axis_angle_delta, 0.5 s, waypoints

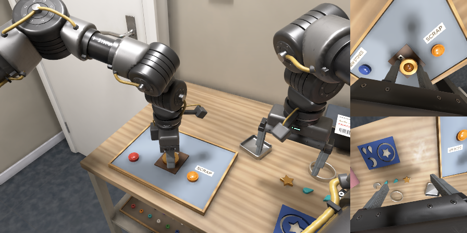R 576 -294 116, 0 0 -100, 0 100 0, 110. L 513 -21 35, 0 0 -100, -82 -58 0, 44. Camera 126 -305 546, 65 44 -61, 53 -85 -4

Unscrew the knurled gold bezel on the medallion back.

right position: 0.0 0.0 0.0
left position: 0.0 0.0 -0.1; rotation: -0.01 -0.02 1.00 19.7; gripper: 3.4
